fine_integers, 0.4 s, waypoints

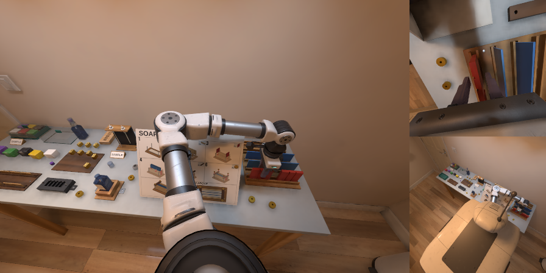R 636 -211 943, 0 1 -100, 100 1 0, 34. Base. Camera 252 8 1486, 73 7 -68, 10 -100 0
63559,-21052,94348,-22003,-22284,-84,3444,0,0,0

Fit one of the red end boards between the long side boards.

63563,-21048,94369,-22001,-22292,-100,43,-37,5,-1
